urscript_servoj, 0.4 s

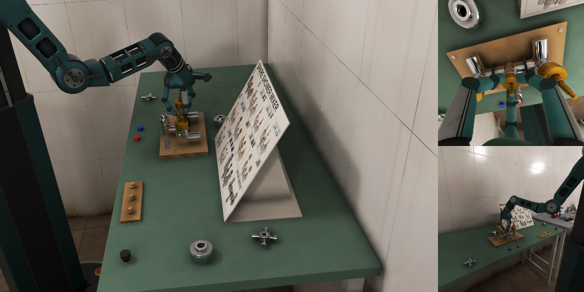R joints -71 20 82 14 -67 158, 209 454 940, 0 -4 -100, 3 -100 4, 25, tips 0 -21 152, 17 10 152, -18 11 152. Torso joints 827. Base. Camera 1145 -423 1544, -58 65 -50, 76 64 -5
servoj([-1.2449, 0.3520, 1.4282, 0.2408, -1.1647, 2.7585])
rq_move(213)
set_thumb([0.000, -0.021, 0.152])
set_index([0.017, 0.010, 0.152])
set_middle([-0.018, 0.011, 0.152])
set_torso([0.827])
set_base([0.000, 0.000, 0.0000])

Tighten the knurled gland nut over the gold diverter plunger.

servoj([-1.2364, 0.3559, 1.4245, 0.2791, -1.1840, 2.6910])
rq_move(208)
set_thumb([0.000, -0.022, 0.152])
set_index([0.018, 0.010, 0.152])
set_middle([-0.019, 0.011, 0.152])
set_base([0.000, 0.000, 0.0003])
